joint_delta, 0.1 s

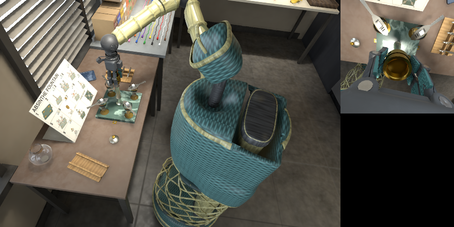R joints 133 41 53 118 116 71 53, 629 -147 1015, 0 0 -100, 16 -99 0, 56. Torso joints 571. Base. Camera 34 593 1869, 19 -59 -78, -92 -39 7

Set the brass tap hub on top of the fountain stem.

R498499499501498497502490 B500500500
